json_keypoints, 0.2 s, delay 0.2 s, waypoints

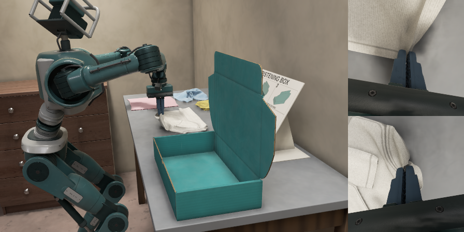R 403 -54 77, 0 0 -100, -100 -1 0, 3. L 440 174 27, 1 0 -100, -100 -1 -1, 4. Base. Camera 187 -1486 497, 18 94 -29, 98 -20 -4
{"right": {"points": [403.1, -54.1, 197.3, 414.1, -54.0, 77.3, 391.5, -54.3, 77.3]}, "left": {"points": [438.7, 174.3, 147.3, 427.8, 174.1, 27.2, 451.4, 174.4, 27.4]}, "base": [0.0, 0.0, 0.000]}

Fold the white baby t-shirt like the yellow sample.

{"right": {"points": [443.5, -53.3, 208.2, 456.2, -53.7, 88.2, 430.7, -54.2, 88.2]}, "left": {"points": [448.7, 174.1, 150.6, 438.7, 174.6, 30.6, 458.7, 174.9, 30.6]}, "base": [-0.1, -0.1, 0.000]}
